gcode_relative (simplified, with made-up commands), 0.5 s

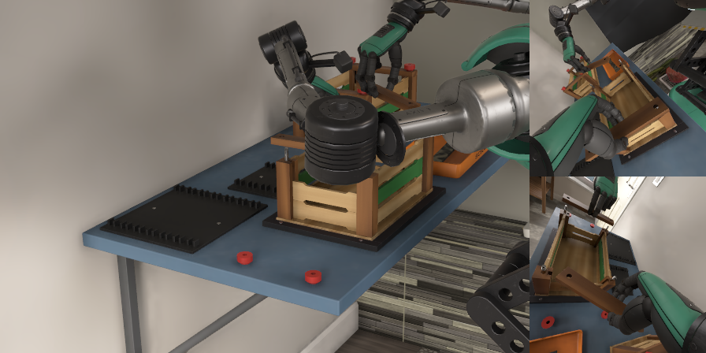R 487 -212 187, -1 1 -100, 51 86 0, 25, tips 15 27 124, 23 67 125, 6 66 125, -10 43 56, -22 42 50. L 439 131 178, 0 1 -100, 0 100 1, 25, tips 15 -25 124, 24 -65 125, 6 -65 125, -10 -42 56, -22 -42 51. Base. Camera -284 1435 667, 51 -79 -35, -84 -54 -3

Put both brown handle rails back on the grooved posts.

T1 G91 G1 X-18.9 Y56.2 Z1.3 A-0.3 B-0.3 C20.5 S9.9
T2 G91 G1 X-0.1 Y-6.0 Z-2.2 A0.0 B0.0 C0.0 S9.8
